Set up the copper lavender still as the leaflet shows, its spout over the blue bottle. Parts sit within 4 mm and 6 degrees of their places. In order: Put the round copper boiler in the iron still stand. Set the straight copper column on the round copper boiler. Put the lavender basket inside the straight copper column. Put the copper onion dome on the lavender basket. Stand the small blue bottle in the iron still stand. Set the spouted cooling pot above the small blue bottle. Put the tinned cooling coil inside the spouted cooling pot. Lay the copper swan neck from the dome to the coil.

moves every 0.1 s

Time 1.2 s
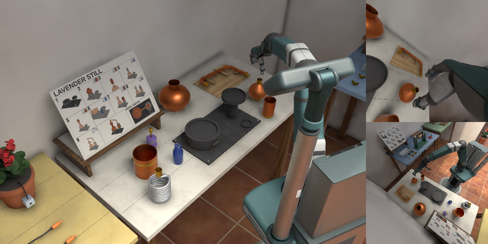C541 R583752638516598512464494593068t515507626i521589626m504590625e600682520

R443510500504483494500t500494499
R443510500504483494500
R444509500504483494500
R444509500504483495500
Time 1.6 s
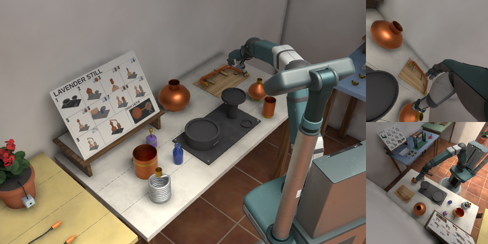C541 R560756639521595522441494581077t515501625i521593625m504592625e594684523

R443509500505484495500
R444510499505484495500
R445509499506484495500
R445508499506484495500
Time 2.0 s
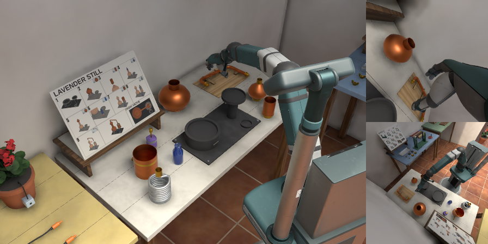C541 R537759640522591535423494564077t515501625i521593625m504593625e586688527

R444509499506484495500
R444509499506485495500
R445508499506485495500
R445508498507485495500
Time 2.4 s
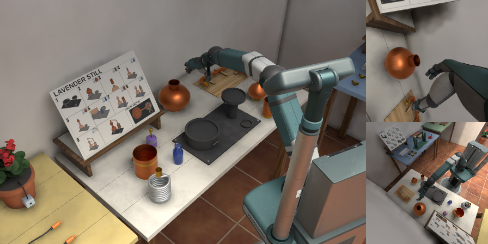C541 R514763640520586547411496545077t515501625i521593625m504593625e576694531

R445509498507485495500
R447510499507486496500
R450512501507488496500
R459515502506490497500
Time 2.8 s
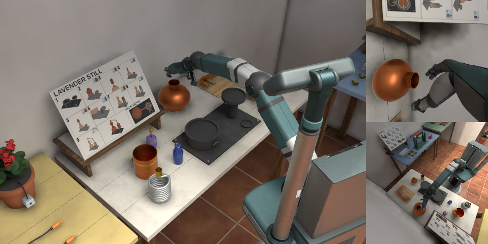C541 R493767641516580558404500527077t515501625i521593625m504593625e566704536

R471517503504493498500
R484512503503496499500
R494506501
hold
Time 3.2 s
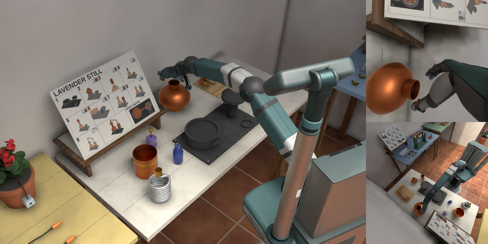C541 R487772643514578561402500522077t515501625i521593625m504593625e561711538

hold
R500501501i500498500m500499500
R500508504t500503500i500497500
R501515506500501500500t500514501i500491501m500495500
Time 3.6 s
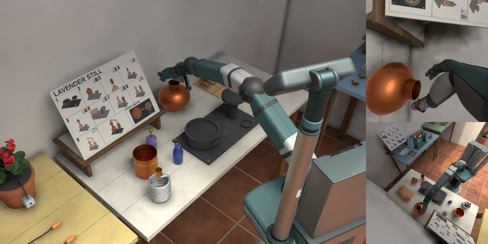C541 R487774643514578561402500522074t515502625i521590625m504592625e561711539

R502519508t500504500i500496500m500498500
R502520508500501500500t500513500i500490500m500494500
R502518507t500495499i500503500m500501500
R502515506500501500500m500501500
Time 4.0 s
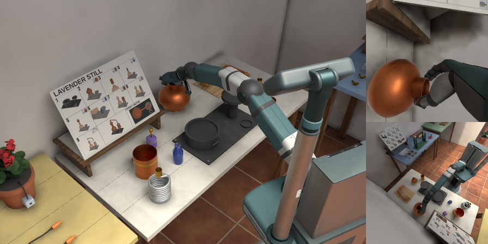C541 R488781647515578561403500523063t515509625i521585626m504588625e560716542

R501508503t500492499
R500503501t500497500
hold
hold
Rt500505500i500497500m500495500
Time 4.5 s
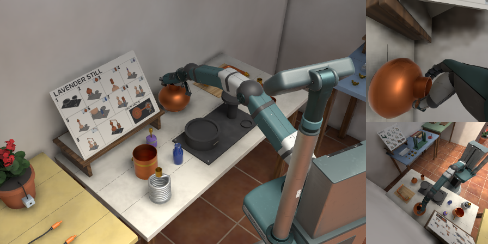C541 R488783647515578561403500524070t515504625i521589626m504589625e560718542

hold
Ri500497500m500495500
Rt500504500i500497500m500495500
Rt500504500i500497500m500495500
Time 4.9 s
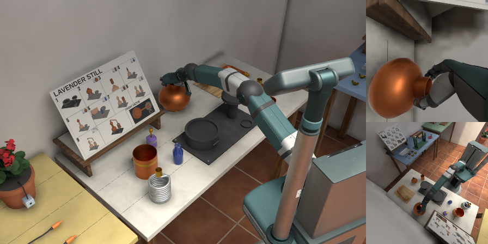C541 R488783647515578561403500524059t515510624i521585626m504582625e560718542

Rt500504500i500497500m500495500
Rt500499500i500496500m500495500
Ri500496500m500495500
Ri500496500m500499500
Ri500495500
R501500499i500494500m500501500
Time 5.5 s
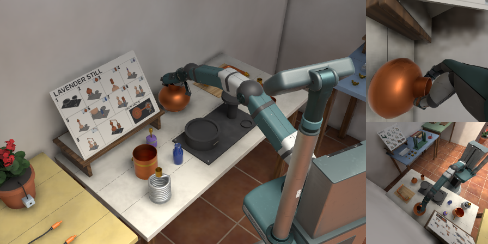C541 R488783647515578561403500524055t515509624i521579626m504579626e560718542

Rt500507500i500496499m500497499
Rt501521498i500488498m500492498
Rt502534493i499480495m500488497
Rt503536492i499477495m500488497
R500498500t503537491i499475494m500486497
R502490497
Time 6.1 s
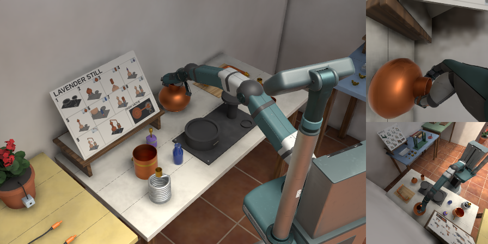C541 R488783647515578561403500524050t515512625i521577625m504577625e560717542

R504481492
R509473483
R513470475500499500500
R516471467500499500500
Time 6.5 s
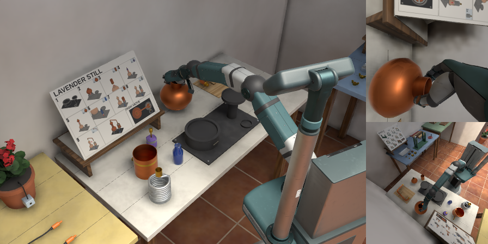C541 R491774640515578561403500523049t517512625i521577625m504576626e564707536

R519472462500499500500
R521474459500499500500
R522476458500499500500t500536491m501487496
R522479457499499500500
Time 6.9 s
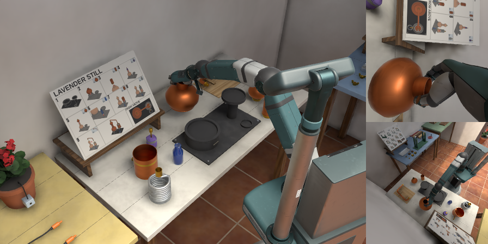C541 R499764624513577562402499521049t517512625i521577625m504576626e572690523

R522481456499498499500
R523485456
R523489455500498500500
R523493454500498500500t499537491
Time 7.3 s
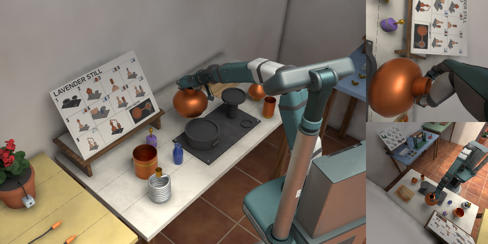C541 R508759605511577562402500518049t517512625i521577625m504576626e583680508

R523496454499498500500
R523499456499498499500
R521501459499497499500
R516506467
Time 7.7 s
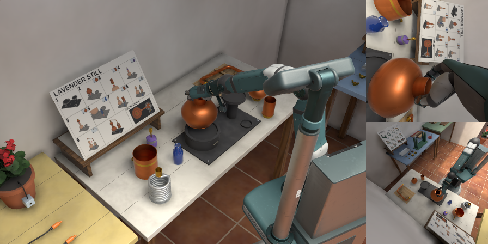C541 R517759586509578563401500515049t516512625i521577625m504576626e594674494

R510508478500499500500
R505506490
hold
hold
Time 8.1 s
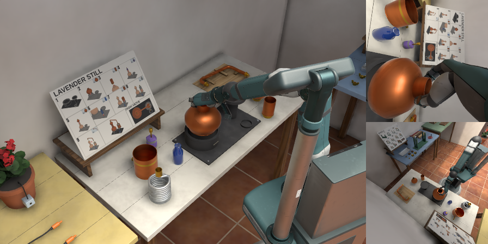C541 R520761580508578563401500513049t515512625i521577625m504576626e596673491

hold
R501504499500500500500
R501509499
R500510500501500500500
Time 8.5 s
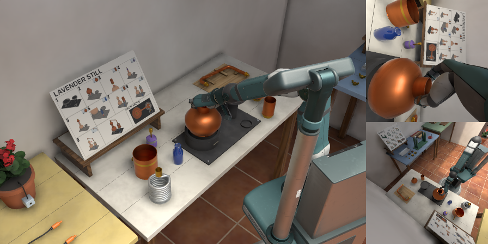C541 R520764580508578562401500513049t515512625i521577625m504576626e595674492

R500508500
R501507499
R501506499
R500503499
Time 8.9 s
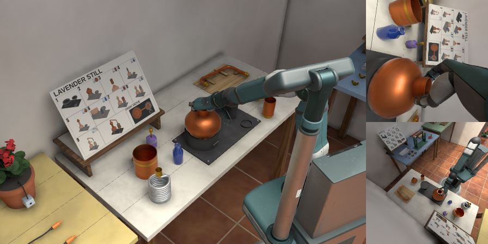C541 R520768580508577563401499513049t515512625i521577625m504576626e594674493

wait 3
R500500500t500519497i500488498m500493498
Rt501500500i500499500m500499500
Rt500498500i500502500m500502500
R501500500500500500500t500496500i500504500m500504500
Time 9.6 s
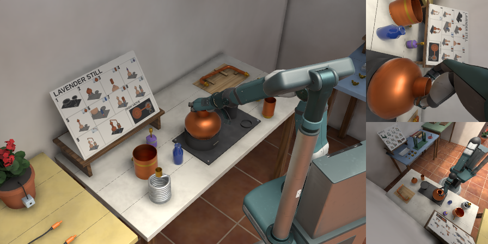C541 R520768580508577563401499513054t515509625i522579626m504578626e594674493

Rt500492500i500510500m500511500
R500499500t500488499i499517499m500516499
R500489498t500492500i499512500m500512500
R502478498t500497500i500505500m500505500
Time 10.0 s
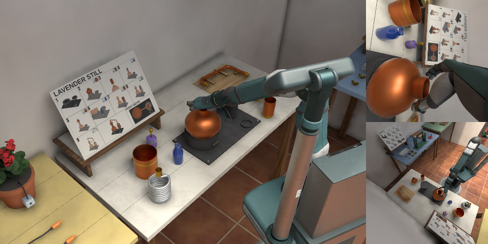C541 R520765580508577563401499513080t515499624i521594625m504593625e595674492

R509471505500503500500t500501500
R518473514499506500500
R530482524498510500500
R541493529498512500500
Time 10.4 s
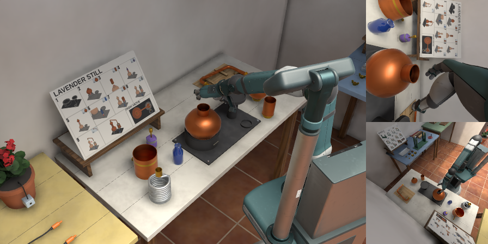C541 R530756586514578560403499523078t515501624i521593626m504593626e599673488

R547502530498513500500
R550507529499514500500
R552510527499514500500
R552512526499514500500
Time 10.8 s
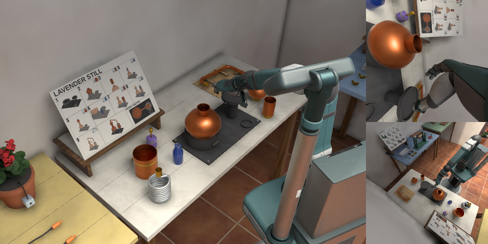C541 R550759597524580555409499541078t515501624i521593626m504593626e600673490

R552513526499513500500
R552514526499513500500
R552516526499513500500
R552517526500513500500
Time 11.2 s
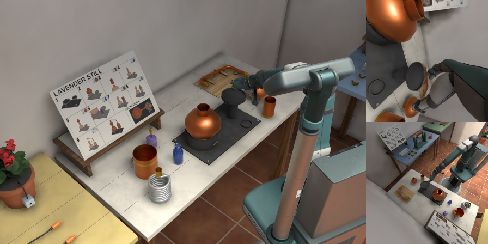C541 R571765607534581548418500558078t515501624i521593626m504593626e600674495

R552519526500513500500
R550520525499512500500
R548523524499511500500
R544525523500510500500
